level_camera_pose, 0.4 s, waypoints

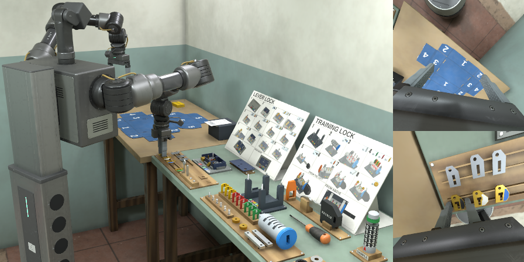R -152 783 2068, 0 100 0, 42 0 -91, 31. L -380 521 2410, 0 100 0, -77 0 64, 110. Base. Camera 1609, 0 31 95, 100 0 0
R462696767500600500542500409031 L405630852500600500423500564110 B500500500

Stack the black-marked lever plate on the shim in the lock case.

R462696767500600499542499409017
